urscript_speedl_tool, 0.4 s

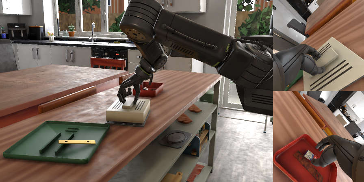R 50 288 1383, -1 100 0, -98 -1 19, 34, tips 13 16 105, 20 63 105, 5 63 105, -8 34 55, -18 33 50. L -24 280 990, -1 100 1, 98 1 -18, 26, tips 13 -20 104, 20 -59 105, 5 -59 105, -8 -35 47, -18 -35 43. Camera 346, 0 23 97, 100 -1 0

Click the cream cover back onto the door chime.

speedl(in_tool([0.000, 0.000, 0.000, 0.00, 0.00, 0.00]), a=5) # right
rq_move(148) # right
set_thumb([0.000, 0.000, 0.000]) # right
set_index([0.000, 0.000, 0.000]) # right
set_middle([0.000, 0.000, 0.000]) # right
set_ring([0.000, 0.000, 0.000]) # right
set_little([0.000, 0.000, 0.000]) # right
speedl(in_tool([0.000, 0.000, 0.008, 0.00, 0.00, 0.00]), a=5) # left
rq_move(218) # left
set_thumb([0.000, 0.000, 0.000]) # left
set_index([0.000, 0.000, 0.000]) # left
set_middle([0.000, 0.000, 0.000]) # left
set_ring([0.000, 0.000, 0.000]) # left
set_little([0.000, 0.000, 0.000]) # left
